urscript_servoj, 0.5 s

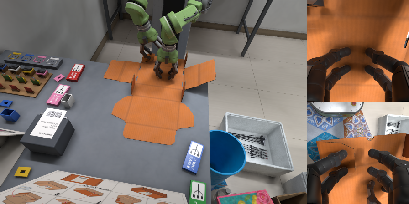R joints -11 -28 69 63 67 -130 -27, 417 -49 46, -7 32 -94, 2 95 32, 35, tips 19 -25 146, 18 26 147, -18 26 146, -18 -27 147. L joints -22 7 43 51 136 125 68, 523 21 18, 0 0 -100, -1 100 0, 23, tips 19 20 147, 18 -20 147, -18 -21 147, -18 21 147. Torso joints 709. Base. Camera 1183 46 634, -61 -7 -79, -16 99 3
servoj([-0.1855, -0.4954, 1.2078, 1.0993, 1.1710, -2.2731, -0.4682]) # right
rq_move(183) # right
set_thumb([0.019, -0.025, 0.146]) # right
set_index([0.018, 0.026, 0.147]) # right
set_middle([-0.018, 0.026, 0.146]) # right
set_ring([-0.018, -0.027, 0.147]) # right
servoj([-0.3792, 0.1152, 0.7483, 0.8915, 2.3742, 2.1841, 1.1915]) # left
rq_move(208) # left
set_thumb([0.019, 0.020, 0.147]) # left
set_index([0.018, -0.020, 0.147]) # left
set_middle([-0.018, -0.021, 0.147]) # left
set_ring([-0.018, 0.021, 0.147]) # left
set_torso([0.709])
set_base([0.000, 0.000, 0.0000])

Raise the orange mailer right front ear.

servoj([-0.2308, -0.4995, 1.0891, 1.1845, 1.0206, -2.0975, -0.5740]) # right
rq_move(182) # right
set_thumb([0.019, -0.026, 0.146]) # right
set_ring([-0.018, -0.026, 0.147]) # right
servoj([-0.3726, 0.1187, 0.7188, 0.8906, 2.4018, 2.1446, 1.2066]) # left
rq_move(186) # left
set_thumb([0.018, 0.025, 0.148]) # left
set_index([0.018, -0.025, 0.148]) # left
set_middle([-0.018, -0.024, 0.148]) # left
set_ring([-0.018, 0.023, 0.148]) # left
set_torso([0.708])
